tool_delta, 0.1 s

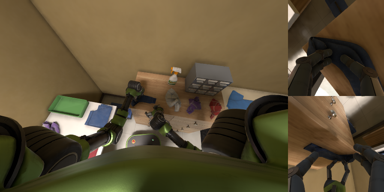R 62 776 264, -33 85 42, -75 3 -66, 80, tips 0 -49 146, 12 48 147, -12 48 147. L -60 824 395, -19 97 -15, 75 24 61, 19, tips 0 19 145, 12 -17 147, -12 -17 147. Base. Camera 1015, 0 89 46, 100 0 0

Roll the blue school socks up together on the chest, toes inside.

R500500500500500500501t500500500i500500500m500500500 L500496487492500499527t500513500i500486500m500486500 B500500500
